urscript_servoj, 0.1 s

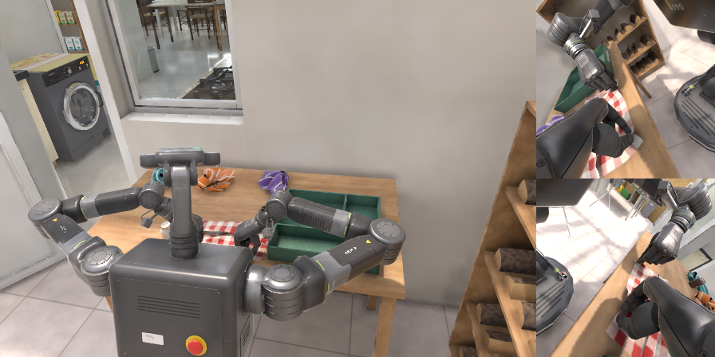R joints 101 48 -76 130 99 -62 -12, 380 -54 774, 0 3 -100, -4 100 3, 1, tips 16 35 123, 16 59 124, 6 44 74, -10 40 64, -22 40 57. L joints 112 64 -84 135 107 -59 -17, 372 124 787, 0 0 -100, -7 100 0, 0, tips 16 -39 123, 17 -53 124, 7 -45 63, -10 -43 56, -22 -42 51. Torso joints 92. Base. Camera -451 -347 1605, 82 21 -53, 20 -98 -6
servoj([1.7616, 0.8457, -1.3298, 2.2730, 1.7206, -1.0754, -0.2116]) # right
rq_move(253) # right
set_thumb([0.016, 0.035, 0.123]) # right
set_index([0.016, 0.059, 0.124]) # right
set_middle([0.006, 0.044, 0.074]) # right
set_ring([-0.010, 0.040, 0.064]) # right
set_little([-0.022, 0.040, 0.057]) # right
servoj([1.9490, 1.1150, -1.4717, 2.3577, 1.8608, -1.0325, -0.2915]) # left
rq_move(255) # left
set_thumb([0.016, -0.039, 0.123]) # left
set_index([0.017, -0.053, 0.124]) # left
set_middle([0.007, -0.045, 0.063]) # left
set_ring([-0.010, -0.043, 0.056]) # left
set_little([-0.022, -0.042, 0.051]) # left
set_torso([0.092])
set_base([0.000, 0.000, 0.0000])

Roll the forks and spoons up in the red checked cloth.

servoj([1.7554, 0.8589, -1.3289, 2.2773, 1.7241, -1.0761, -0.2231]) # right
rq_move(210) # right
set_thumb([0.016, 0.019, 0.123]) # right
set_index([0.015, 0.067, 0.125]) # right
set_middle([0.006, 0.043, 0.073]) # right
set_ring([-0.010, 0.040, 0.065]) # right
set_little([-0.022, 0.040, 0.059]) # right
set_thumb([0.019, -0.066, 0.111]) # left
set_index([0.022, -0.029, 0.112]) # left
set_ring([-0.010, -0.042, 0.056]) # left
set_base([0.000, 0.000, -0.0001])
